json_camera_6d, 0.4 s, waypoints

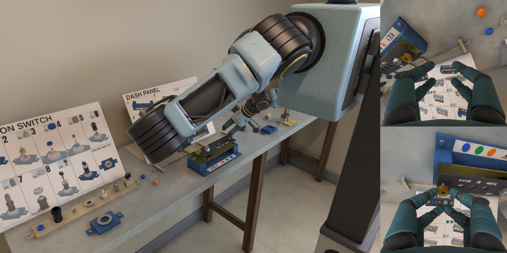R 163 21 1182, -48 57 66, -59 35 -73, 18, tips 18 -18 131, 19 17 130, -19 7 127, -19 -7 127. L -57 65 1016, -10 52 85, -99 7 -15, 31, tips 19 23 131, 19 -24 132, -19 -23 131, -19 23 131. Base. Camera 1454, 1 -90 -44
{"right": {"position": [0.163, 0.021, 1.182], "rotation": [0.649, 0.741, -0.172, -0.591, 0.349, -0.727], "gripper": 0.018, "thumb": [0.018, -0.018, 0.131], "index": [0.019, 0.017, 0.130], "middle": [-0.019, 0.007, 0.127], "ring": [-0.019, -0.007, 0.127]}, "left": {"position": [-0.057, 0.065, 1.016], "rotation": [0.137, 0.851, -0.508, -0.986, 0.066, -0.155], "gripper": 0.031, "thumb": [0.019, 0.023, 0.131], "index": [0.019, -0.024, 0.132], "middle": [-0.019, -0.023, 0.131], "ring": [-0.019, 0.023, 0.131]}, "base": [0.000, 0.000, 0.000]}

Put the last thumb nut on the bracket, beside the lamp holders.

{"right": {"position": [0.163, 0.023, 1.183], "rotation": [0.649, 0.741, -0.172, -0.591, 0.349, -0.727], "gripper": 0.003, "thumb": [0.018, -0.009, 0.128], "index": [0.020, 0.004, 0.126], "middle": [-0.019, 0.004, 0.126], "ring": [-0.019, -0.005, 0.126]}, "left": {"position": [-0.057, 0.065, 1.016], "rotation": [0.137, 0.851, -0.508, -0.986, 0.066, -0.155], "gripper": 0.031, "thumb": [0.019, 0.023, 0.131], "index": [0.019, -0.024, 0.132], "middle": [-0.019, -0.023, 0.131], "ring": [-0.019, 0.023, 0.131]}, "base": [0.000, 0.000, 0.000]}
